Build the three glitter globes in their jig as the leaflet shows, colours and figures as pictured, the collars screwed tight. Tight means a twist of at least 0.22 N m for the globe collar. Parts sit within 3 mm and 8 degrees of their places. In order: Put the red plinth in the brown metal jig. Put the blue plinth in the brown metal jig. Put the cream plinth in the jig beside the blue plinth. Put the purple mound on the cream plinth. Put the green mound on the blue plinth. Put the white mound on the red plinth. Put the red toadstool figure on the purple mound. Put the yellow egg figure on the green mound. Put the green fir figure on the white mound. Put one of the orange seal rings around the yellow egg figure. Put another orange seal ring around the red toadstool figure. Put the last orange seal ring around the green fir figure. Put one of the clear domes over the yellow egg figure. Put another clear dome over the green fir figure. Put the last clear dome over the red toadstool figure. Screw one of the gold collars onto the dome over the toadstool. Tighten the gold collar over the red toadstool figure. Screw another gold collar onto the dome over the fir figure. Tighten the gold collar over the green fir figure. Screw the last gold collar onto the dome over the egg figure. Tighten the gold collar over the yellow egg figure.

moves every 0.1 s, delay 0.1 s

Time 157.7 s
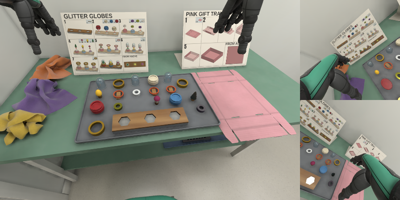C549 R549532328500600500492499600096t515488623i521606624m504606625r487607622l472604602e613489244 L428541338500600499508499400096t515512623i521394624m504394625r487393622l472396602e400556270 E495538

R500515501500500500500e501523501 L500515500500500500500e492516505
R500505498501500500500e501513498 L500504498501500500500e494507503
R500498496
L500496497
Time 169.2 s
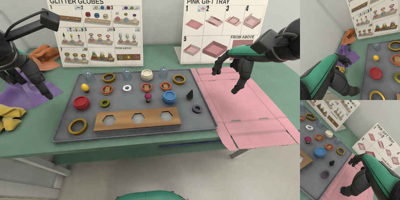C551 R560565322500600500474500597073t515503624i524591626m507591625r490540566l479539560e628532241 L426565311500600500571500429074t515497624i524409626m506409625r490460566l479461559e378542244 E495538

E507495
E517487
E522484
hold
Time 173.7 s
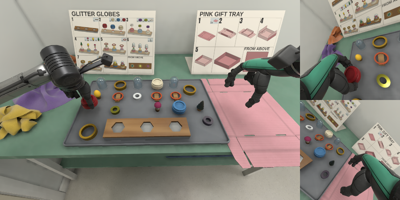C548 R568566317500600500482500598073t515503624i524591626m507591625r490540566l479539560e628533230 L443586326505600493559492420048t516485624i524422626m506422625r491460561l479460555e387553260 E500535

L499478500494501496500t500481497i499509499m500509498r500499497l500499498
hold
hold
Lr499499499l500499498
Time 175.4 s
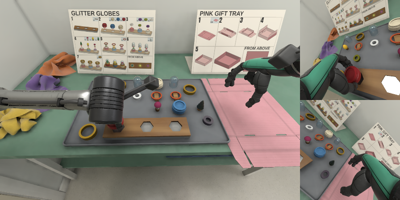C548 R568566317500600500482500598073t515503624i524591626m507591625r490540566l479539560e628533230 L472588305500600501559501419048t515485624i524422626m506422625r490458556l478458551e401541279 E500535

hold
hold
hold
L501502500
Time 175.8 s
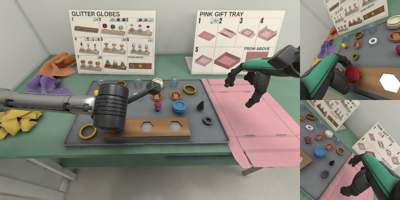C548 R568566317500600500482500598073t515503624i524591626m507591625r490540566l479539560e628533230 L472590304500600501559501419048t515485624i524422626m506422625r490458556l478458551e402540280 E500535

L501505500e500496501
L500506500e500493501
L499505500e500492501
L500506500e500494501
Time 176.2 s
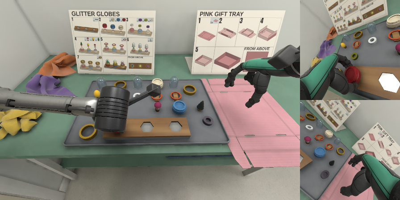C548 R568566317500600500482500598073t515503624i524591626m507591625r490540566l479539560e628533230 L472592304500600501559501419048t515485624i524422626m506422625r490458556l478458551e402539280 E500535

L500506500e501495501
L500504500e500497500
Lt502482497r500499500e500499500
hold
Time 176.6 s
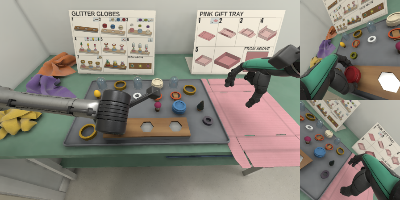C548 R568566317500600500482500598073t515503624i524591626m507591625r490540566l479539560e628533230 L472593305500600501559501419048t515485624i524422626m506422625r490458556l478458551e403537280 E500535

hold
Lt501491499i500504499m500505499
L500501499t499500500i500500501m500500501r500501500
Lt500501500i500499500m500499500
Lt500501500i500498500m500498500
Lt500502500i500498500m500498500
Lt500503500i500497500m500497500
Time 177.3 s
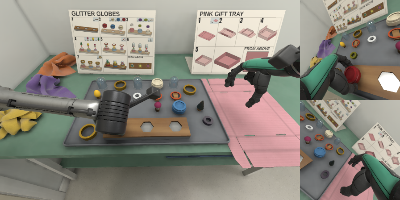C548 R568566317500600500482500598073t515503624i524591626m507591625r490540566l479539560e628533230 L472594304500600501559501419053t514487624i524420626m506420626r490458556l478458551e403537280 E500535

Lt500508500i500492500m500492500r500500503l500501503
Lr500501504
Lr500503504l501502506
Lt501501500r500501505l500501504
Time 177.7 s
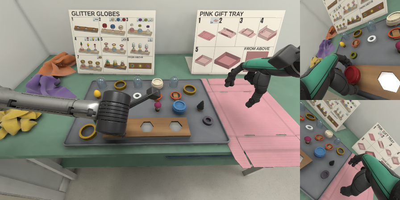C548 R568566317500600500482500598073t515503624i524591626m507591625r490540566l479539560e628533230 L472594304500600500559500419067t514494624i524412626m506413626r490459559l478460553e403537280 E500535

R495502501500499500500 L500493500r500500504l500500502e499491500
R485506504500496500500 L499482500r500499503l500500502e497477499
R472512508500491500500 L495466501500502500500r500500502e492457493
R460518512500484500500 L489451502499506500500r500500502e483450482
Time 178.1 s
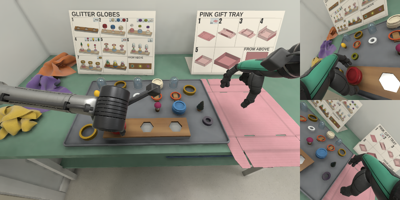C548 R564568318500600500478500598073t515503624i524591626m507591625r490540566l479539560e628534233 L472589304500600501559501419068t515495624i524411626m506412626r490459564l478460557e402533280 E500535

R451522516501478500500 L481441504499510500500l500500502e472461470
R445525517501475501500 L473439505499515500500e463478459
R445527517500476501500 L463444507500520500500e456492446
R450528515500479501500 L455450508500524500500e454505437
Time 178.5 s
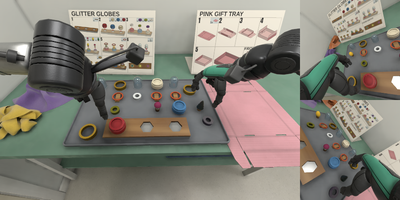C548 R544577324500600500450500586073t515503624i524591626m507591625r490540566l479539560e623542249 L463566306500600500545500411068t515495624i524411626m506412626r490459566l478461559e392518269 E500535

R461528511501485500500 L446465510500528500500e457524431
R476524507501492500500 L439482512500531501500
R489518503 L437501512500529501500
R497508501501499501500 L441515511500522501500
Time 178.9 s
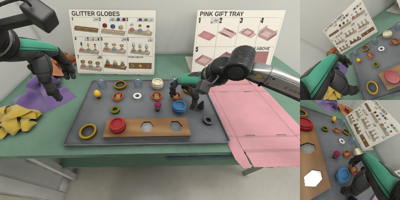C548 R530588328500600500435501576073t515503624i524591626m507591625r490540566l479539560e615549261 L441554310500600499507499400068t515495624i524411626m506412626r490459566l478461560e376525242 E500535

R500502500 L454523508500513501500
L473525505
L488519502501502500500
L497510500
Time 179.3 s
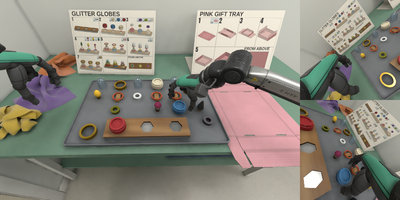C548 R530589329500600500434499576073t515503624i524591626m507591625r490540566l479539560e615550261 L425563314500600499490499400068t515495624i524411626m506412626r490459566l478461560e372532224 E500535

hold
hold
hold
R499508500
R499516500500501500500
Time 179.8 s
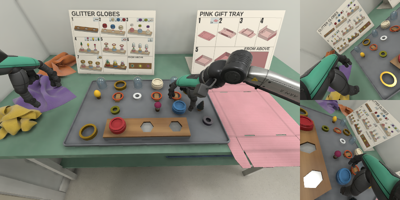C548 R530589329500600500435499576073t515503624i524591626m507591625r490540566l479539560e615550261 L425564313500600500490500401068t515495624i524411626m506412626r490459566l478461560e372533222 E500535

R499519499
R500515499
R500509500
hold
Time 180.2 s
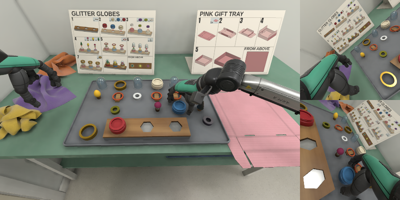C548 R530595328500600500435499576073t515503624i524591626m507591625r490540566l479539560e614553261 L425564313500600500490500401068t515495624i524411626m506412626r490459566l478461560e372533222 E500535

R500500500
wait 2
Rt500506500i500495500m500494500
Rt500512500i500490500m500489500
Rt500512500i500489500m500488500
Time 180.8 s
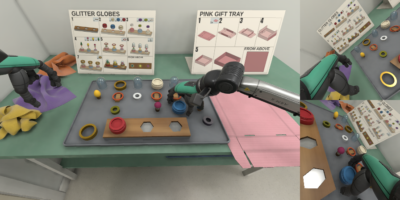C548 R530596329500600500435499576071t515504624i524590626m507590625r490540566l479539560e614553261 L425564313500600500490500401068t515495624i524411626m506412626r490459566l478461560e372533222 E500535

Rt500511500i500489500m500488500
Rt500510500i500489500m500489500
Rt500502500i500499500m499499500
Rt500510499i499498499m499498498r500500497l500500498
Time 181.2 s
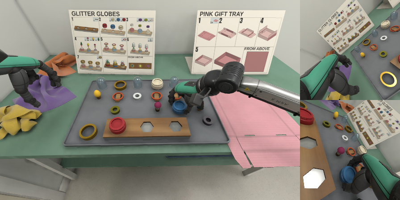C548 R530596329500600500435499576049t515513625i524578626m507578626r490540566l479539560e614553261 L425564313500600500490500401068t515495624i524411626m506412626r490459566l478461560e372533222 E500535

Rt501518498i499496499m499495498
R500494500t501517497i499494499m500494498r500500497l501500497
R500482500t501518497i499490499m500490498r500500497
R501469501496500501500m500489498r500500497l501501497
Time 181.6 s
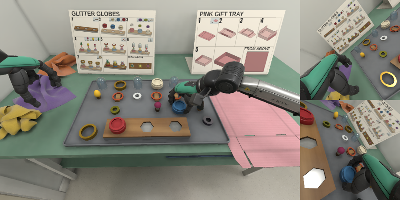C548 R530596329500600500435499576048t515515625i524579625m506579625r490540563l479539557e614553261 L425564313500600500490500401068t515495624i524411626m506412626r490459566l478461560e372533222 E500535

R501461502489500504500r500500497
R501461503485500505500r500500497l500500498
R500467503487500505500r500501497l500500498
R500478501491500503500
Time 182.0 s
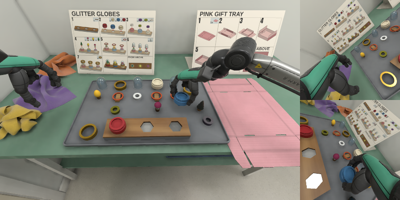C548 R530582329495599488435506576048t515515624i524579625m506578625r490540560l479540554e613549264 L425564313500600500490500401068t515495624i524411626m506412626r490459566l478461560e372533222 E500535

R500489500r500501498l500501498
hold
hold
Rt500518497r500501499l500501499
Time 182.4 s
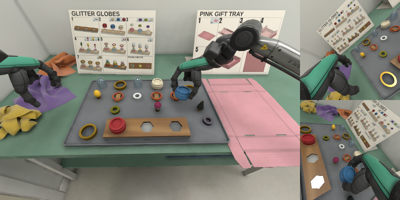C548 R530576329493598481435510575048t515515624i524578625m506578625r490541557l478541552e611547267 L425564313500600500490500401068t515495624i524411626m506412626r490459566l478461560e372533222 E500535

R499500499
R493501495501503500500
R486502489502508500500r499501499
R478504482503517498500
R472505478505527497500
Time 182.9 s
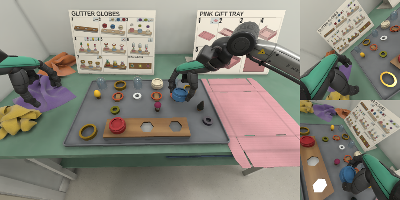C548 R526577326492598483441509580048t515515624i524578625m506578625r490542556l478542551e611548266 L425564313500600500490500401068t515495624i524411626m506412626r490459566l478461560e372533222 E500535

R467505474506534496500
R464506473506537495500
R462506473506539494500
R461508473505539493500e436494547
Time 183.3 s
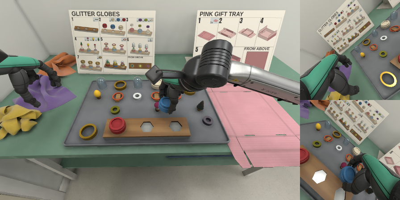C548 R513580316492600494485504599048t515515624i524578625m506578625r490542556l478542551e605549273 L425564313500600500490500401068t515495624i524411626m506412626r490459566l478461560e371533222 E500535

R464511474503533494500e434485541
R469514478502526494500e440480531
R479516484501516496500e458485519
R488514491500508498500e476487510
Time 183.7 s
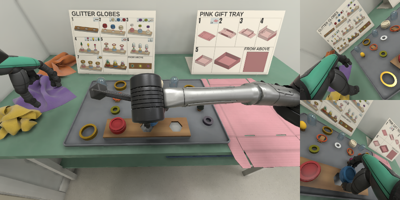C548 R500585307499600501527499596048t515515624i524578625m506578625r490542556l478542551e580546289 L425565313500600500490500401068t515495624i524411626m506412626r490459566l478461560e372533222 E500535

R496510496e491494503
hold
hold
hold
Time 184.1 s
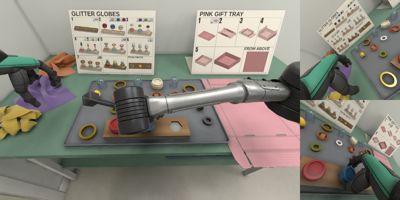C548 R497589305500600501531499595048t515515624i524578625m506578625r490542556l478542551e574542291 L425564313500600500490500401068t515495624i524411626m506412626r490459566l478461560e372533222 E500535

hold
R500502500500500499500e499496501
R501505499500500498500e498493502
R501506499e498492501
R500505499e499493501
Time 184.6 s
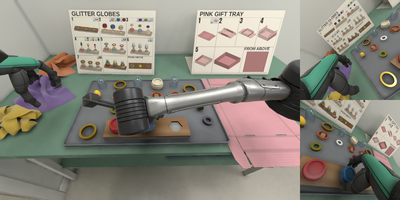C548 R498590305501600501531499595048t515515624i524578625m506578625r490542556l478542551e574541292 L425564313500600500490500401068t515495624i524411626m506412626r490459566l478461560e372533222 E500535

R500505500e499493501
R500507500e499495501
Re500496500
R500501499
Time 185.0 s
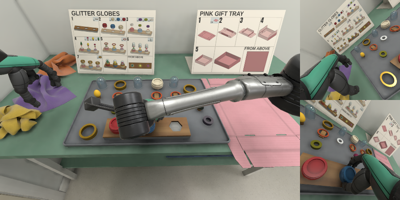C548 R498592305502600501531499595048t515515624i524578625m506578625r490542556l478542551e573538292 L425564313500600500490500401068t515495624i524411626m506412626r490459566l478461560e372533222 E500535

L500500500
hold
hold
Rt500509499i499495500m501495499
Rt500501500i500500501m500499500
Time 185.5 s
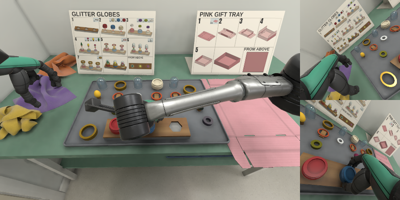C548 R498592305501600501531499595049t515514624i524579626m506579625r490542556l478542551e573538292 L425565314500600500490500401068t515495624i524411626m506412626r490459566l478461560e372533222 E500535

Rt500499500i500501500m500501500
Rt500499500i500502500m500502500
Rt500498500i500502499m500502500
R500501500t500497500i500503500m500503500
Rt500492500i500507500m500508500r500500503l501498502
Rr500499504l501497503
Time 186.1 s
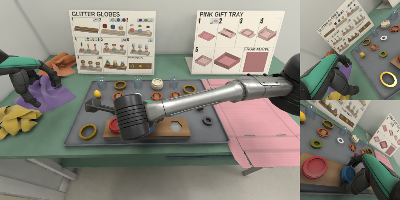C548 R498593305501600501531499595054t515512624i524582625m506581626r490542556l478542551e573538292 L425565314500600500490500401068t515495624i524411626m506412626r490459566l478461560e372533222 E500535

Rr501497504l500498505
Rr500499505l500499504
R500494501e500493501
R501484503500501500500r500500504l501500502e500482501
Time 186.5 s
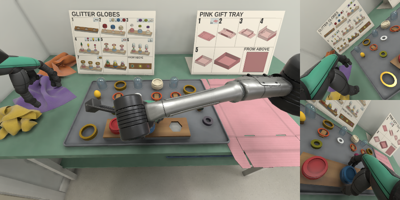C548 R498593305501600501531499595068t515505624i524588626m506588625r490540561l478539556e573538292 L425565314500600500490500401068t515495624i524411626m506412626r490459566l478461560e372533222 E500535

R503476512500505500500r500500502l501500502e500468500
R506471527500510500500r500500502e499458498
R508475542500514500500r500500502l500500502e498463497
R510484554500516501500e497480498
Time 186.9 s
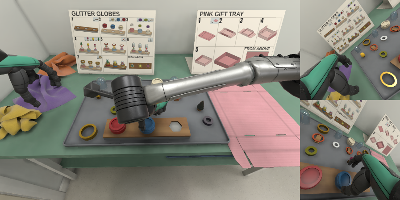C548 R499585310501600501537499593068t515505624i524588626m506588625r490540565l479539558e573527292 L425564314500600500490500401068t515495624i524411626m506412626r490459566l478461560e372533222 E500535

R511494560500517501500e493496501
R512500562500518501500
R513504562501518500500
R513505562501517500500
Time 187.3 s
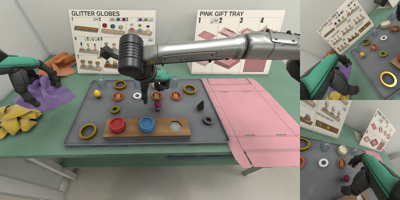C548 R503580333500600499558501581068t515505624i524588626m506588625r490540566l478539560e570522292 L425564313500600500490500401068t515495624i524411626m506412626r490459566l478461560e372533222 E500535

R512508559501514500500
R511511554501511500500
R508515542502507500500
R505518527
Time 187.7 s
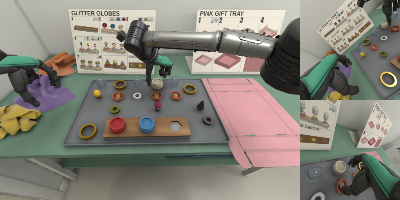C548 R508583357500600499574501568068t515505624i524588626m506588625r490540566l478539560e560526294 L425564313500600500490500401068t515495624i524411626m506412626r490459566l478461560e372533222 E500535

R503515513501501500500
R501508504
hold
hold
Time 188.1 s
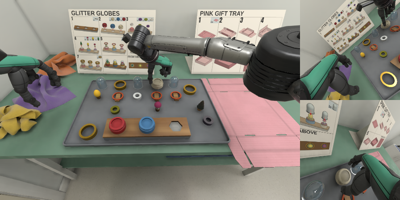C548 R509588365499600500576501565068t515505624i524588626m506588625r490540566l478539560e556530294 L425564313500600500490500401068t515495624i524411626m506412626r490459566l478461560e372533222 E500535

R499509499501500500500
R499517500
R499520499
R500515500
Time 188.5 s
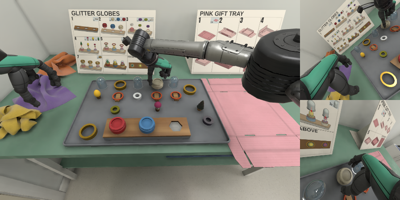C548 R509592365499600501576500565068t515505624i524588626m506588625r490540566l478539560e556531294 L425564313500600500490500401068t515495624i524411626m506412626r490459566l478461560e372533222 E500535

R500509499
hold
hold
hold
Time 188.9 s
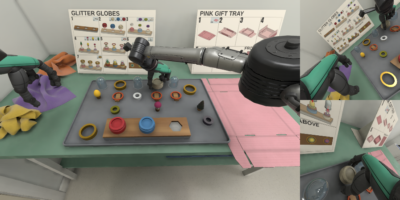C548 R509596364499600501576500565068t515505624i524588626m506588625r490540566l478539560e555533294 L425564313500600500490500401068t515495624i524411626m506412626r490459566l478461560e372533222 E500535

Rt500506500i500496500m500494500
Rt500511500i500490500m500489500
Rt500512500i500490500m500488500
Rt500511500i500489500m500488500
Rt500499500i500500499m500499500
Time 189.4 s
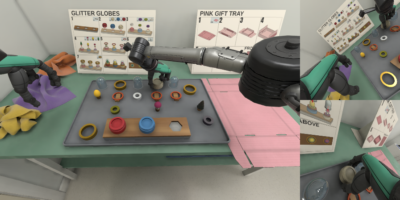C548 R509596365499600501576500565051t515513624i524580626m506579626r490540566l478539560e555533294 L425564313500600500490500401068t515495624i524411626m506412626r490459566l478461560e372533222 E500535

Rt501506499i500498499m500497498r500500499l500500499
Rt501514498i499496499m500495498r500500497l501500497
Rt501518497i499493499m500493497
R500493500m500492498r500500497l501501497
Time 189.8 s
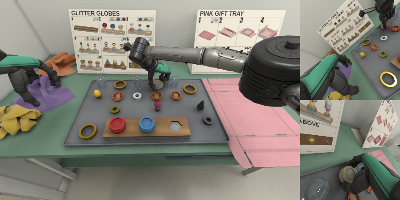C548 R509596364499600501576500565049t515514624i524579625m506578625r490540565l478539559e555533294 L425564313500600500490500401068t515495624i524411626m506412626r490459566l478461560e372533222 E500535

R500482500t501518497i499490499m500490498r500500497l501501497
R500469501499500500500
R500461501497500500500r500500497l500500498
R500461501496500500500m500490498r500500497l500500498
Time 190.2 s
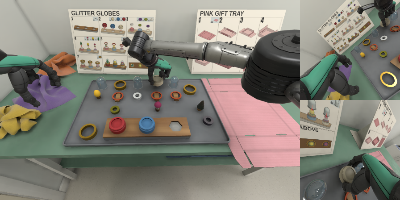C548 R509590365499600500576500565048t515515624i524578625m506578625r490540561l479540555e556530294 L425564313500600500490500401068t515495624i524411626m506412626r490459566l478461560e372533222 E500535

R500467500496500500500
R500478500r500501497l500501498
R500489500
hold
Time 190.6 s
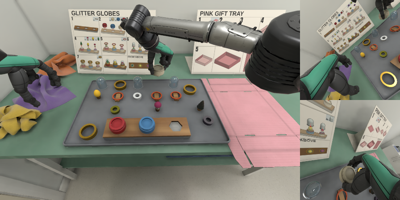C548 R509577365499600496576504565048t515515624i524578625m506578625r490540558l479540553e554524294 L425564313500600500490500401068t515495624i524411626m506412626r490459566l478461560e372533222 E500535

hold
R503501490500496500500r499501499l500501499
R506502478500491500500
R509502466501479501500
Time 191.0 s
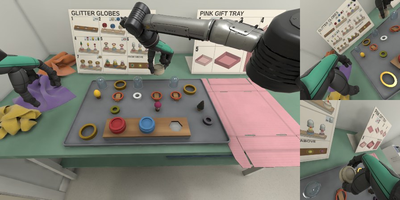C548 R509576363499600495575504567048t515515624i524578625m506578625r490541557l478541551e556524293 L425564313500600500490500401068t515495624i524411626m506412626r490459566l478461560e372533222 E500535

R510503458501468501500r500502499
R512504452501460501500
R512504449501456501500
R512504447501454501500
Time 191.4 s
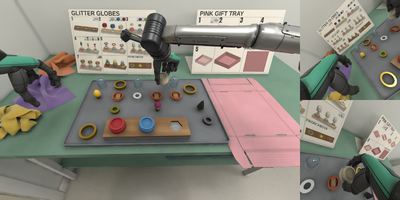C548 R513578348500600498543502590048t515515624i524578625m506578625r490543556l478542551e579522289 L425564313500600500490500401068t515495624i524411626m506412626r490459566l478461560e372533222 E500535

R512505447500453501500
R513505447500453502500
R513506447500454502500
R513509448500460502500
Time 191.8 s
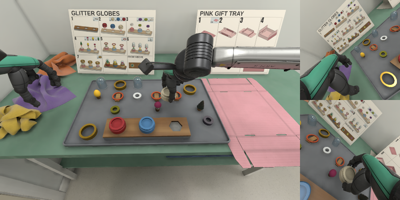C548 R518580327500600500481500598048t515515624i524578625m506578625r490543556l478542551e604524275 L425564313500600500490500401068t515495624i524411626m506412626r490459566l478461560e372533222 E500535

R512514450500468502500
R508517462499480502500
R505518477499490501500
R502512490499496500500
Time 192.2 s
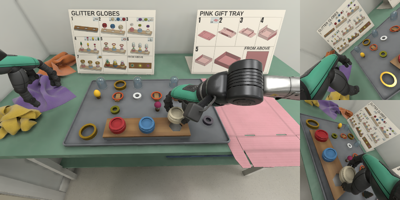C548 R522585309498600501440498580048t515515624i524578625m506578625r490543556l478542551e618529259 L425564313500600500490500401068t515495624i524411626m506412626r490459566l478461560e371533222 E500535

R501505496
hold
hold
hold
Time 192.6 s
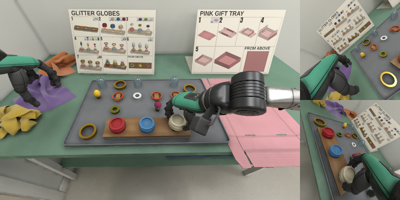C548 R523588306498600500437499578048t515515624i524578625m506578625r490543556l478542551e619531257 L425564313500600500490500401068t515495624i524411626m506412626r490459566l478461560e372533222 E500535

R499502500
R498505500
R499507500
R500506500
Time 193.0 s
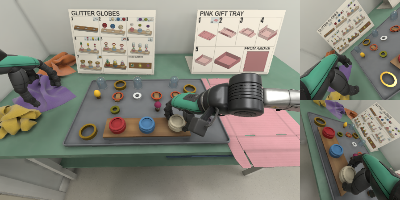C548 R523589306498600500437499578048t515515624i524578625m506578625r490543556l478542551e619531258 L425564313500600500490500401068t515495624i524411626m506412626r490459566l478461560e372533222 E500535

R500506500
R500506500
R500505500t500518497
hold
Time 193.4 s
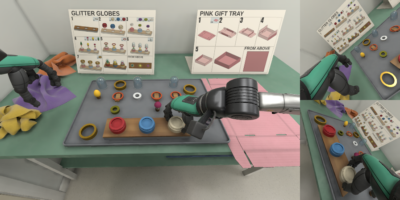C548 R523592306498600500437499578048t515515624i524578625m506578625r490543556l478542551e619532258 L425564313500600500490500401068t515495624i524411626m506412626r490459566l478461560e372533222 E500535

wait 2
Rt500509499i500496500m500495499
Rt501500500i500500501m500499500
Rt500499500i500501500m500501500
Rt500499500i500502500m500502500
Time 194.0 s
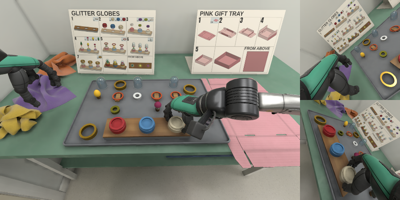C548 R523592306498600500437499578050t515513624i524579626m506578625r490543556l478542551e619532259 L425564313500600500490500401068t515495624i524411626m506412626r490459566l478461560e372533222 E500535

Rt500498500i500502499m500502500
Rt500498500i500503500m500503500
Rt500492500i500508500m500510500r500498504l500499503
Rt500493500m500511500r500499503
